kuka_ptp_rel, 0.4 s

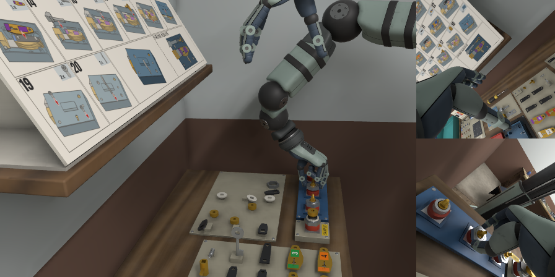R joints 103 34 28 77 62 -52 140, 381 -352 845, 0 0 -100, -95 30 0, 16, tips 12 20 104, 12 59 106, 5 38 52, -9 36 47. L joints 164 1 45 99 42 -30 7, 487 20 1233, 0 0 -100, -100 0 0, 81, tips 13 10 103, 18 -89 104, 3 -89 105, -11 -90 102. Torso joints 775. Base. Camera 537 585 1320, 10 -93 -34, -99 -9 -6

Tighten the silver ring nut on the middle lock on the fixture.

R: PTP_REL {A1 3.61, A2 -12.21, A3 -8.52, A4 9.62, A5 -2.38, A6 11.04, A7 -20.77}
R: GRIP(18.4)
R: SET_thumb({thumb_x -0.1, thumb_y -2.5, thumb_z 0.1})
R: SET_index({index_x -0.2, index_y 3.5, index_z 0.3})
L: PTP_REL {A1 0.13, A2 -0.07, A3 0.13, A4 0.08, A5 0.06, A6 -0.04, A7 0.12}
